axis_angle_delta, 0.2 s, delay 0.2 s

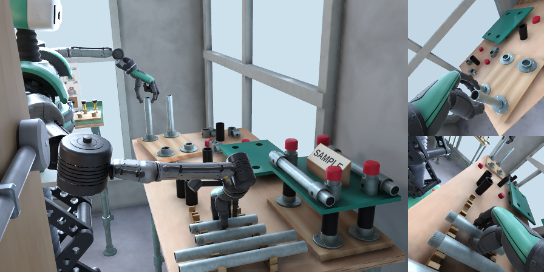R 465 -353 32, 0 1 -100, 3 100 1, 18, tips 16 30 124, 21 63 125, 4 63 126, -13 65 122, -27 62 109. L 409 443 197, -1 1 -100, -97 25 1, 32, tips 15 -23 124, 23 -71 125, 6 -70 125, -10 -40 62, -21 -40 57. Base. Camera 183 -1182 566, 27 91 -32, 96 -29 -3

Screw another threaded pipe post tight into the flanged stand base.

right position: 0.0 0.0 0.1; rotation: 0.02 0.01 -1.00 0.3; gripper: 0.3; thumb: 0.2 2.6 -1.0; index: 0.0 -1.5 -0.5; middle: 0.1 -1.0 -0.4; ring: 0.1 -0.5 -0.2; little: 0.0 -0.3 -0.1
left position: 0.0 -0.3 0.0; rotation: 0.00 0.00 1.00 43.8; thumb: 0.0 0.0 0.0; index: 0.0 0.1 0.0; middle: 0.0 0.0 0.0; ring: 0.0 0.0 0.2; little: 0.1 0.1 0.2
